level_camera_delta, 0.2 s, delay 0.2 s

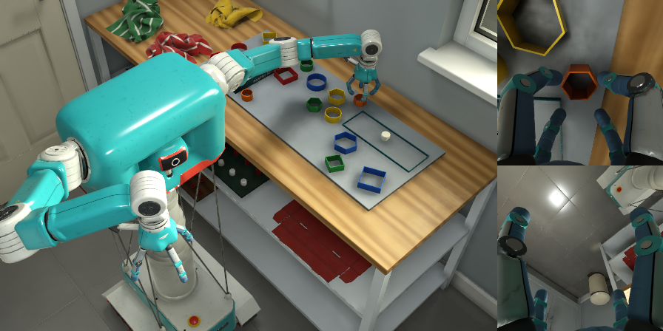R -202 1072 696, 0 100 0, 74 0 67, 126, tips 0 -73 123, 72 0 123, 0 72 123, -72 0 123. L 385 1394 1592, -1 100 1, 2 0 100, 54, tips 0 34 123, 34 0 123, 0 -33 123, -34 0 123. Base. Camera 1459, -1 75 67, 100 2 0

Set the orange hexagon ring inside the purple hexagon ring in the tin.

R500500500t500500500 L499508500500500500501t500500500i500500500m500500500r500500500 B500500500
